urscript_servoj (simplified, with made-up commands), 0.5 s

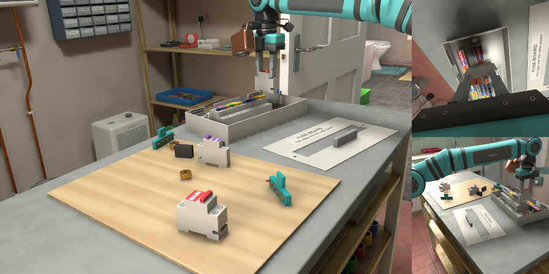R joints 10 26 60 0 93 -92, 901 -146 144, 1 0 -100, -99 13 -1, 42. Base. Camera 235 829 377, 65 -67 -35, -73 -68 -6
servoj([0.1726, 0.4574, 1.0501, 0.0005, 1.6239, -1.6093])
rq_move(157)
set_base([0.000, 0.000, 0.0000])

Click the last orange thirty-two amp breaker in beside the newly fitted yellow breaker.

servoj([0.1695, 0.4457, 1.1705, 0.0007, 1.5152, -1.6062])
rq_move(180)
